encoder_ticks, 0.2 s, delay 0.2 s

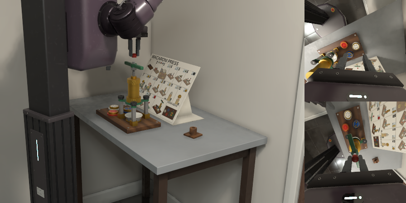R joints 130 15 -106 118 -67 31 131, 352 -1 336, 0 0 -100, 89 -46 0, 21. L joints 122 50 -124 126 -71 12 -63, 386 201 243, -1 0 -100, 72 70 -1, 47. Torso joints 750. Base. Camera -910 -1163 630, 74 61 -29, 64 -76 2
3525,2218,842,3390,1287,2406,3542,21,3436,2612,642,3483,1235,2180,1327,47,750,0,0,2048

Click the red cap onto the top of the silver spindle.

3500,2211,832,3399,1300,2368,3555,1,3436,2612,642,3483,1235,2180,1327,47,750,0,0,2048
